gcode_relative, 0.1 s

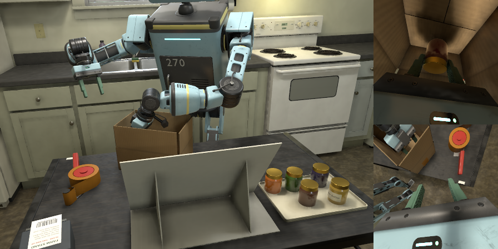R 427 -307 1023, 27 37 -89, 82 -58 1, 60. L 468 -108 839, 0 -42 -91, 100 -1 0, 54. Base. Camera 1418 447 1362, -87 -30 -39, -31 95 -3

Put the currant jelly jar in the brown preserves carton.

T2 G91 G1 X0.1 Y-0.2 Z-6.7 A0.0 B0.0 C0.0 S44.1
